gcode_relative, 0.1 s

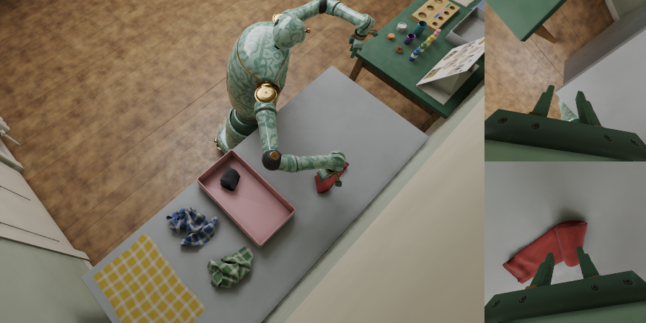R 463 -477 858, 2 -1 -100, -79 -62 -1, 43. L 536 305 930, -1 0 -100, 7 -100 0, 42. Base. Camera 156 -1112 2322, -8 40 -91, 98 19 0

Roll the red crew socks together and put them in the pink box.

T1 G91 G1 X-3.9 Y-2.1 Z-1.5 A1.9 B-2.1 C-1.9 S42.5
